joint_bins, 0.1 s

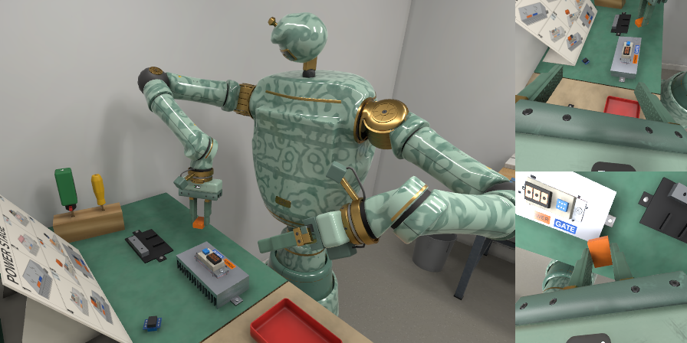R joints 113 30 -125 124 -119 67 48, 392 -115 119, 10 6 -99, 47 -88 0, 28. L joints 51 66 -38 105 -82 75 -97, 482 235 266, 20 -82 -54, -94 -1 -33, 110. Torso joints 330. Base. Camera 853 474 572, -71 -59 -38, -65 76 4

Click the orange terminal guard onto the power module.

128 120 130 119 138 125 96 44 128 128 128 128 128 128 128 255 128 128 128 128
